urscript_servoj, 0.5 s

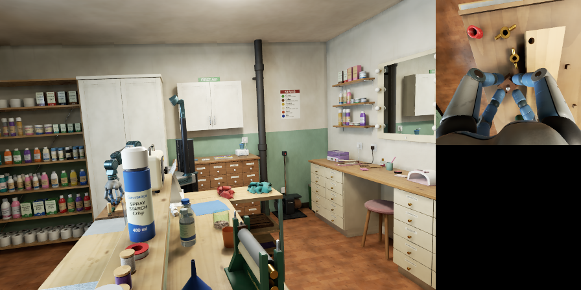R joints -10 -23 47 69 0 64 -64, 636 294 38, 0 0 -100, -12 99 0, 31, tips 0 -25 156, 24 0 156, 0 25 155, -23 0 156. Torso joints 587. Base. Camera 1165 2082 564, -64 -76 -10, -76 65 -6
servoj([-0.1719, -0.3995, 0.8177, 1.2016, -0.0017, 1.1196, -1.1215])
rq_move(206)
set_thumb([0.000, -0.025, 0.156])
set_index([0.024, 0.000, 0.156])
set_middle([0.000, 0.025, 0.155])
set_ring([-0.023, 0.000, 0.156])
set_torso([0.587])
set_base([0.000, 0.000, 0.0000])

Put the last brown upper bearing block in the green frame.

servoj([-0.1714, -0.3999, 0.8198, 1.2026, -0.0017, 1.1161, -1.1217])
rq_move(207)
set_thumb([0.000, -0.022, 0.158])
set_index([0.027, 0.000, 0.157])
set_middle([0.000, 0.024, 0.157])
set_ring([-0.027, 0.000, 0.158])
set_base([0.000, 0.000, -0.0003])
